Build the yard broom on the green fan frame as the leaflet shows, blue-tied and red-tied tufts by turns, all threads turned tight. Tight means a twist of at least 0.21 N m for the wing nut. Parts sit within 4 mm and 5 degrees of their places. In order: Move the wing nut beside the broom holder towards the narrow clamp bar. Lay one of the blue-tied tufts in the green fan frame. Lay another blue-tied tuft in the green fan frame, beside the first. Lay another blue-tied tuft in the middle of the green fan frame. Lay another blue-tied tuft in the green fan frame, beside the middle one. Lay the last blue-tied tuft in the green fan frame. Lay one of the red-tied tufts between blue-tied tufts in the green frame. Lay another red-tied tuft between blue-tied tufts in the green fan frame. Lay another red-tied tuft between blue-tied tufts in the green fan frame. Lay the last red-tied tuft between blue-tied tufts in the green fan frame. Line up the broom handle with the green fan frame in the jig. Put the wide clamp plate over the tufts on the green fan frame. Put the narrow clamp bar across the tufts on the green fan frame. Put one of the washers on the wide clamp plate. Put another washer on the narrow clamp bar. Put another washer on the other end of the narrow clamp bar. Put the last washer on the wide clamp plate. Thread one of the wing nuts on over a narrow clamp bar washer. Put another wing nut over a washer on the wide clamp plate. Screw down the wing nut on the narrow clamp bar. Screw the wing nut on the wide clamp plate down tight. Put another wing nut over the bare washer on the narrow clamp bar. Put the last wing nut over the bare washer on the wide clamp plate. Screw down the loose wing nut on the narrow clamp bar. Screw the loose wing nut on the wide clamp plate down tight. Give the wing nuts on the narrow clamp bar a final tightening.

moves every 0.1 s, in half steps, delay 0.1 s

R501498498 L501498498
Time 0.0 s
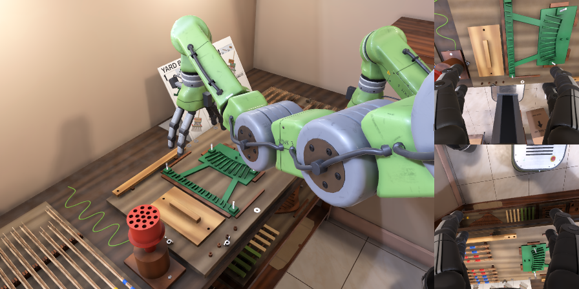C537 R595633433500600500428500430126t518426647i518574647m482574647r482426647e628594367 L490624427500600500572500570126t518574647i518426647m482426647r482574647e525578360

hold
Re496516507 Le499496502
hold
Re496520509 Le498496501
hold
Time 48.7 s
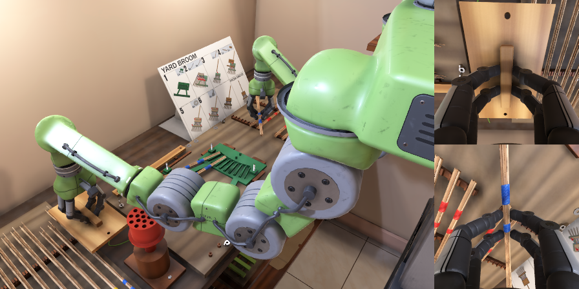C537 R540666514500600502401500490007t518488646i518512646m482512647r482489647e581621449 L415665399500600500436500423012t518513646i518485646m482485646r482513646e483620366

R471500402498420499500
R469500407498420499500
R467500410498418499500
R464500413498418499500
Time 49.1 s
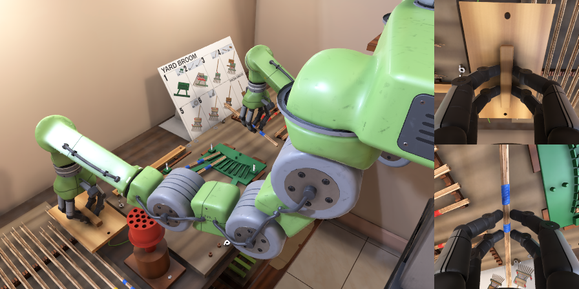C537 R533666496500600501418501442007t518488646i518512646m482512647r482489647e582624440 L416665399500600500436500423012t518513646i518485646m482485646r482513646e483620366

R461500416498418499500
R458502419498418499500
R456500421498418499500
R454500422498420501500e490498480
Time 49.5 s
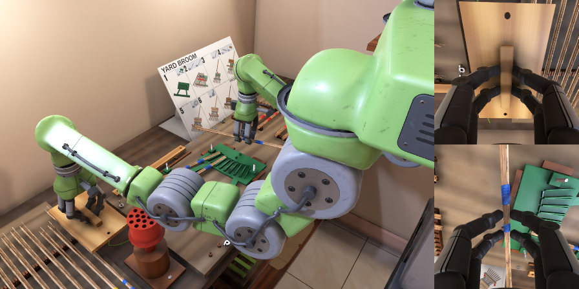C537 R523666477500600501473501404007t518488646i518512646m482512647r482489647e581626432 L415665399500600500436500423012t518513646i518485646m482485646r482513646e483620366

R450500423498420501500
R444500423498420501500
R440500424500422500500e468496489
R436498423500422500500e463488488
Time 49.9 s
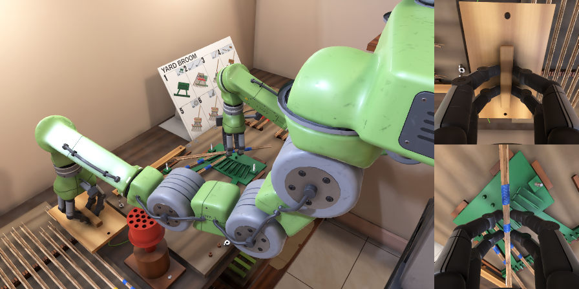C537 R510666461501600501531500405007t518488646i518512646m482512647r482489647e577626428 L416665399500600500436500423012t518513646i518485646m482485646r482513646e484619366

R431498422498422501500e457490488
R432506424499430502500e455498488
R440518436499446502500
R460530455499466502500
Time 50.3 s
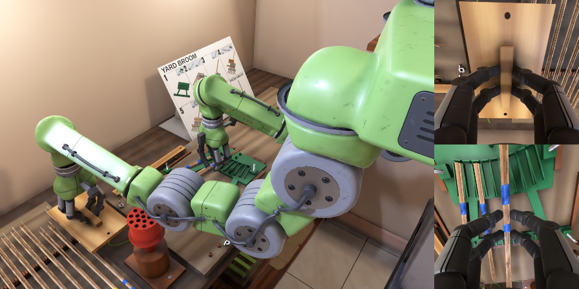C537 R495668446501600501573500432007t518488646i518512646m482512647r482489647e567625425 L415665399500600500436500423012t518513646i518485646m482485646r482513646e484620366

R484534480
R499528496i500496499
R503514503
hold
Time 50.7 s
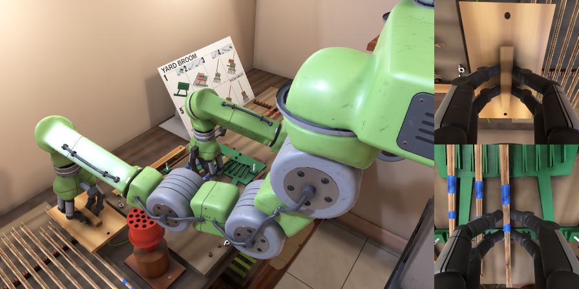C537 R493674443500600500577500437008t518488646i518512646m482512647r482489647e566628425 L415665399500600500436500423012t518513646i518485646m482485646r482513646e484620366

hold
hold
R502504499
R502512501
R502514501
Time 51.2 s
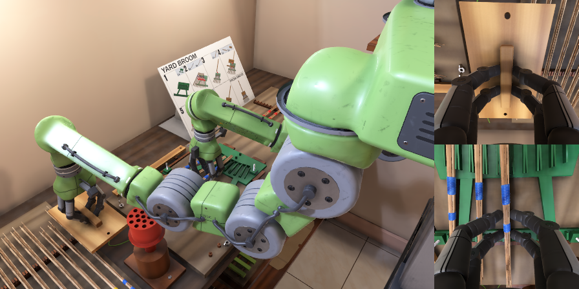C537 R493675443500600500577500436008t518488646i518512646m482512647r482489647e566628425 L415665399500600500436500423012t518513646i518485646m482485646r482513646e484619366

R504514501
R504512499
R502508499
R502504499
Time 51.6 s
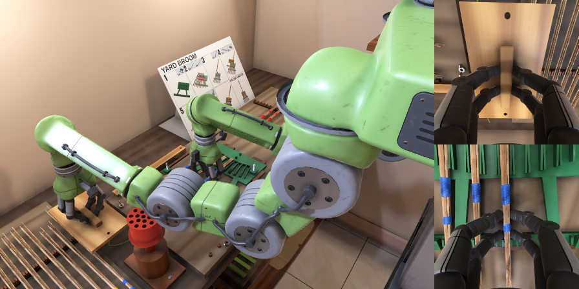C537 R493678443500600500577500436008t518488646i518512646m482512647r482489647e567630425 L415665399500600500436500423012t518513646i518485646m482485646r482513646e484619366

hold
hold
hold
Rt500502499i500498499m500498499r500503498
R504496501t500501500i500499500m500499500r500501500
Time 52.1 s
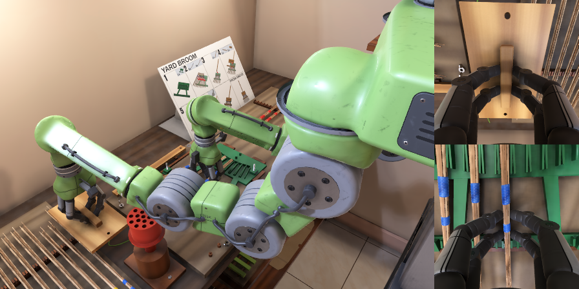C537 R493679443500600500577500436008t518488646i518512646m482512647r482489647e567630424 L415665399500600500436500423012t518513646i518485646m482485646r482513646e484619366

R504492501t500499500i500501500m500501500r500499500
R502488499t500498500i500502500m500502500r500498500
R502472499t500497500i500503500m500503500r500498500
R507456504500504500500t500497500i500503500m500503500r500497500
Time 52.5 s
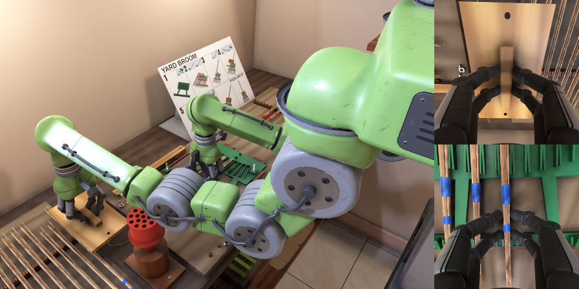C537 R493676443500600500577500436012t518486647i518514647m482514647r482487647e567629425 L415665399500600500436500423012t518513646i518485646m482485646r482513646e484620366

R529450521500518500500i500502500r500497500
R554456543500534500500
R576472561500556500500
R589490570499574498500
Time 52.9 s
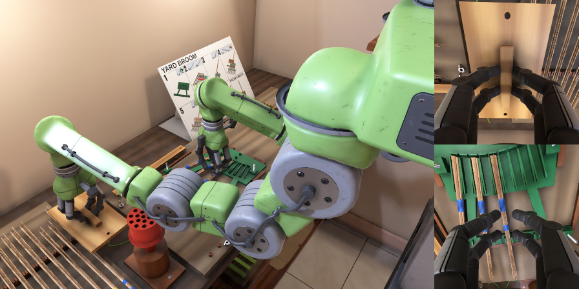C537 R502667451499600501559501420016t518484647i518516647m482516647r482484647e574625426 L415665399500600500436500423012t518513646i518485646m482485646r482513646e484619366

R592498571499582498500e556496507
R587500570499584498500e547504505
R582502568499586498500e537510506
R580502566499586498500e533512505 Le498498501
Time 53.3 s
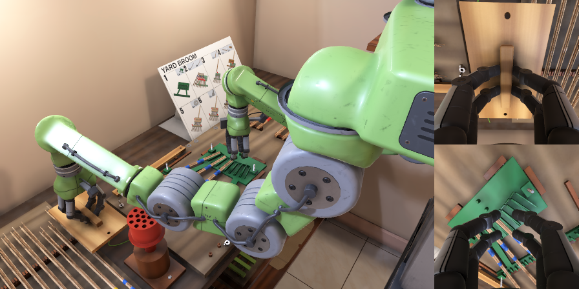C537 R521667465499600500502500400016t518484647i518516647m482516647r482484647e585625426 L416665399500600500436500423012t518513646i518485646m482485646r482513646e483620366

R579500564499584498500e530506504
R579500562501584498500e526504503
R578500561502584499500e522504504
R578500561502584499500e517506508 Le498498501
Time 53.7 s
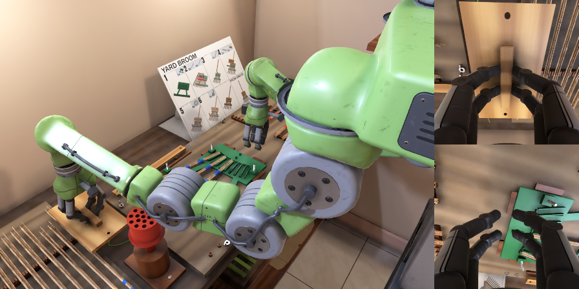C537 R537667478499600500444500417016t518484647i518516647m482516647r482484647e591626427 L416665399500600500436500423012t518513646i518485646m482485646r482513646e484619366

R576498561499584498500e513498509
R576500561499584498500e508500514
R576500561502582499500e509500516
R578500561502582499500e508498519
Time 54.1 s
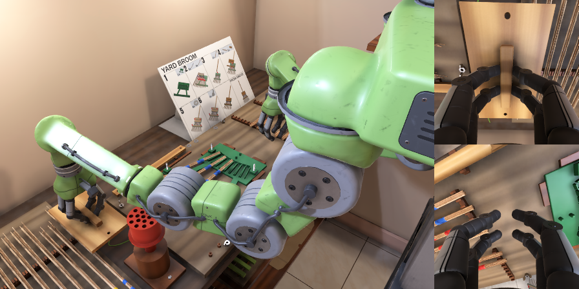C537 R554667491500600500406499466016t518484647i518516647m482517647r482484647e594626429 L416665399500600500436500423012t518513646i518485646m482485646r482513646e484619366

R581498564502584499500e505500526
R584500565500584500500e505500532
R587500568500582500500e507494538
R587498570501580498500e508490541
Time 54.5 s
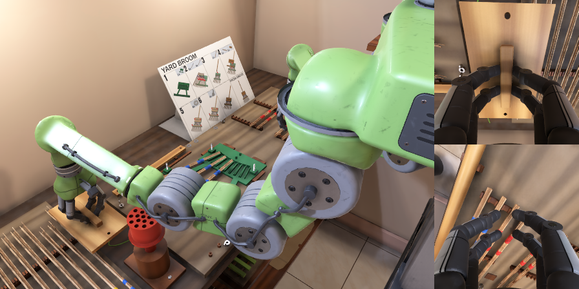C537 R569667503499600499402499519016t518484647i518516647m482517647r482484647e595626433 L416665399500600500436500423012t518513646i518485646m482485646r482513646e484619366

R584504567501572498500
R574514560502558499500
R548526536502532499500
R521532515
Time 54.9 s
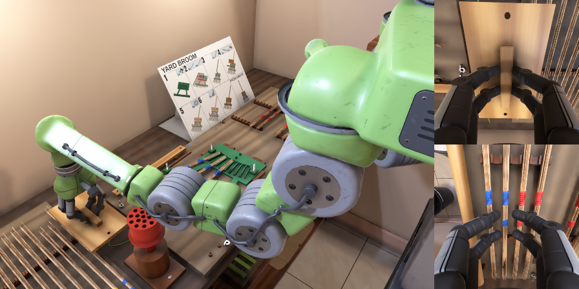C537 R586669516499600499422500563016t518484647i518516647m482517647r482484647e598624442 L416665399500600500436500423012t518513646i518485646m482485646r482513646e484619366

R504522501
R499506498
R499498498502500499500
hold
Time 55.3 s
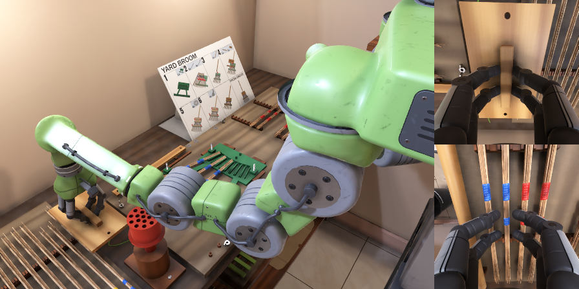C537 R587673517500600500423500564016t518484647i518516647m482517647r482484647e598627442 L416665399500600500436500423012t518513646i518485646m482485646r482513646e484619366

R501502498i500499500m500499500r500501500
R499508498t500504499i500494498m500494498r500506498
R499516498t500501500i500498500m500498500r500502500
R500518500t500504499i500495498m500495498r500505498
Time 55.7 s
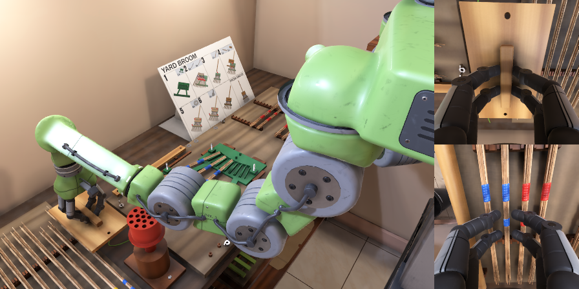C537 R587674517500600500423500564011t518486646i518513646m482514646r482486646e598627442 L416665399500600500436500423012t518513646i518485646m482485646r482513646e484619366

R502518499t500499501i500502501m500501501r500498501
R501514498t500499500
R501510498m500502501
hold
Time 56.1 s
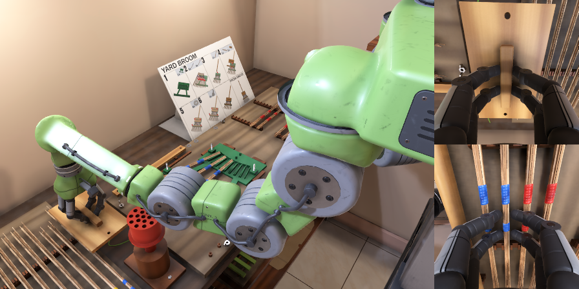C537 R587678517500600500423500564012t518486647i518514646m482513647r482486647e598629442 L416665399500600500436500423012t518513646i518485646m482485646r482513646e484619366

R501504498r500499500
hold
Rm500502500
Rt500502500i500498500m500498500r500502500
Rt500504500i500496500m500496500r500504500
Rr500504500
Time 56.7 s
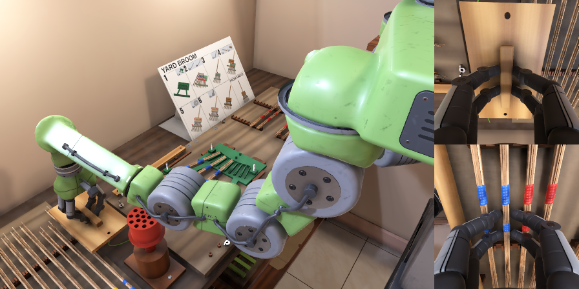C537 R587678517500600500423500564009t518487646i518512646m482512646r482487647e598629442 L416665399500600500436500423012t518513646i518485646m482485646r482513646e484619366

Rt500499500i500499500m500499500r500501500 Lt500480490i500532481m500531482r500471485
Rt500502499i500496498m500496498r500505498
hold
R502498499t500503499
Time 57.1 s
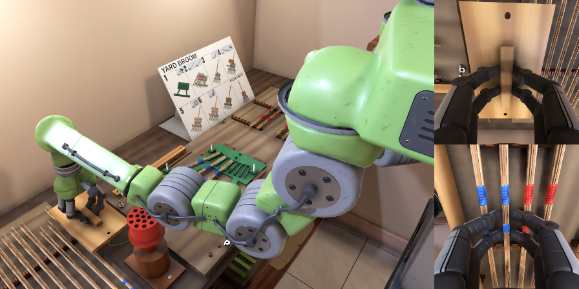C537 R587678517500600500423500564008t518487646i518511646m482511646r482488647e598629442 L416665399500600500436500423012t518513646i518486646m482486646r482513646e484619366

R502480499
R499458496500498500500
R482442487500490500500
R459438472500478500500
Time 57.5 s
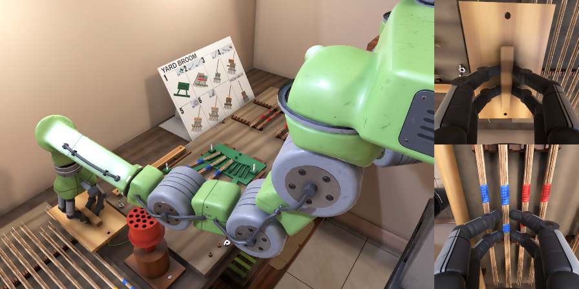C537 R585671516500600500421500561008t518487646i518511646m482512646r482488647e598626442 L416665399500600500436500423012t518513646i518486646m482486646r482513646e484619366

R431458458500454500500
R411484445500430500500
R408498441498420501500
R412498442498418501500
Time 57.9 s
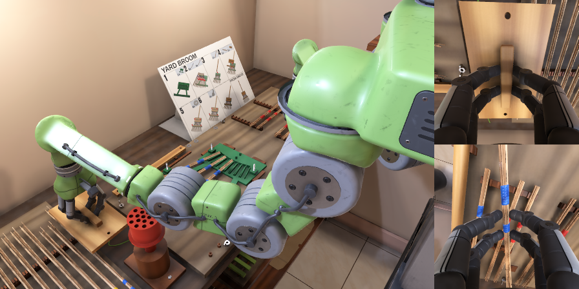C537 R568666506500600501402500521008t518487646i518511646m482512646r482488647e594624436 L416665399500600500436500423012t518513646i518486646m482486646r482513646e484619366

R419500442498416501500
R425500443498416501500
R429500444498418501500
R431500443500418500500e483516490 Le498496501
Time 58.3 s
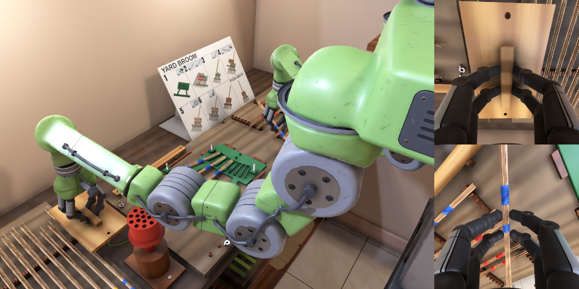C537 R551666495501600500408501461008t518487646i518511646m482512646r482488647e591626433 L416665399500600500436500423012t518513646i518486646m482486646r482513646e484619366

R433500440500418500500e485512490
R436498439498418501500e485504490
R440498438498418501500e486500489
R442500436499418502500e486500487
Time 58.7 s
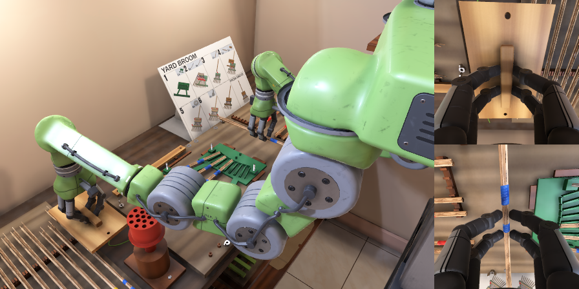C537 R537666483501600501447501415008t518487646i518511646m482512646r482488647e588628430 L415665399500600500436500423012t518513646i518486646m482486646r482513646e484618366

R445498433499420502500
R447498432498420501500
R448500428498418501500e482500489
R447500426498418501500e483492486 Le498506501
